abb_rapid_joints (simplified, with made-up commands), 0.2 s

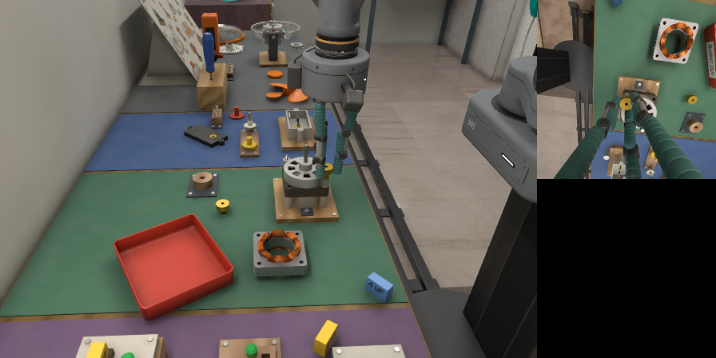R joints -68 84 23 110 -14 54 9, 444 53 101, 0 0 -100, 64 77 0, 23. Torso joints 703. Base. Camera 569 663 489, -3 -83 -56, -100 4 -1
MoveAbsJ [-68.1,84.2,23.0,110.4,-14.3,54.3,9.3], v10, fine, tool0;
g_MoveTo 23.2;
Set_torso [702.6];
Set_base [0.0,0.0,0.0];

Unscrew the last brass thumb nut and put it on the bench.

MoveAbsJ [-65.8,81.6,22.0,112.2,-14.3,53.2,-17.6], v60, fine, tool0;
g_MoveTo 13.7;
